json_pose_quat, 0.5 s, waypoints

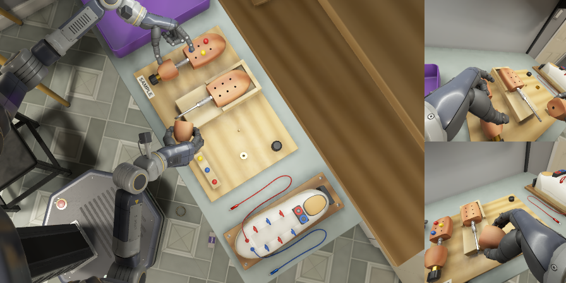R 493 33 121, 43 56 -70, 77 -64 -4, 49, tips 16 13 124, 23 76 125, 6 77 125, -10 43 56, -22 41 51. L 599 239 132, -15 -80 -58, -98 18 0, 59, tips 15 3 124, 15 -97 125, 6 -44 74, -10 -40 66, -21 -39 60. Base. Camera 421 -196 1329, 10 13 -99, 83 -56 1
{"right": {"position": [0.493, 0.033, 0.121], "rotation": [0.181, -0.840, -0.384, -0.339], "gripper": 0.049, "thumb": [0.016, 0.013, 0.124], "index": [0.023, 0.076, 0.125], "middle": [0.006, 0.077, 0.125], "ring": [-0.010, 0.043, 0.056], "little": [-0.022, 0.041, 0.051]}, "left": {"position": [0.599, 0.239, 0.132], "rotation": [0.353, 0.568, -0.683, 0.295], "gripper": 0.059, "thumb": [0.015, 0.003, 0.124], "index": [0.015, -0.097, 0.125], "middle": [0.006, -0.044, 0.074], "ring": [-0.010, -0.040, 0.066], "little": [-0.021, -0.039, 0.060]}, "base": [0.000, 0.000, 0.000]}

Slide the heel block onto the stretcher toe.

{"right": {"position": [0.461, 0.071, 0.108], "rotation": [0.088, -0.916, -0.131, -0.370], "gripper": 0.034, "thumb": [0.018, 0.043, 0.117], "index": [0.021, 0.061, 0.122], "middle": [0.006, 0.063, 0.121], "little": [-0.021, 0.041, 0.051]}, "left": {"index": [0.016, -0.097, 0.125]}}
